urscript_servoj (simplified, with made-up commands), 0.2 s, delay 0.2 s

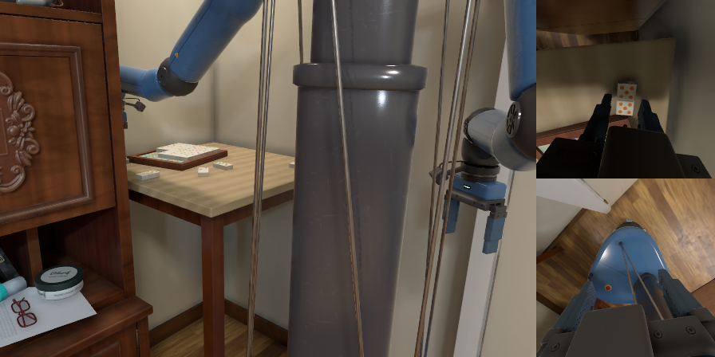R joints -4 -47 135 0 -88 54, 154 -210 754, 0 0 -100, -76 -65 0, 94. L joints 68 42 53 0 -95 76, 296 764 821, 0 0 -100, 58 82 0, 41. Torso joints 634. Base. Camera -712 -74 1078, 91 31 -26, 33 -94 2
right: servoj([-0.0700, -0.8283, 2.3643, 0.0009, -1.5375, 0.9369])
right: rq_move(0)
left: servoj([1.1954, 0.7342, 0.9228, -0.0004, -1.6615, 1.3312])
left: rq_move(143)
set_torso([0.634])
set_base([0.000, 0.000, 0.0000])

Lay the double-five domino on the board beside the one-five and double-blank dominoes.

left: servoj([1.1913, 0.7301, 0.9037, -0.0013, -1.6294, 1.4383])
set_base([0.000, 0.000, -0.0002])
